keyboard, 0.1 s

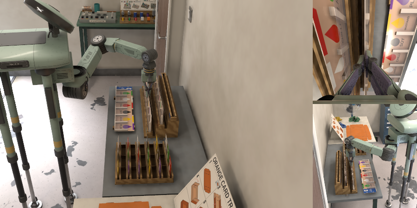R -7 984 1649, -1 100 1, -100 0 -9, 1. Base. Camera 1108, 2 54 84, 100 -4 0

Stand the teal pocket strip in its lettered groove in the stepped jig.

> f6 w1 x1
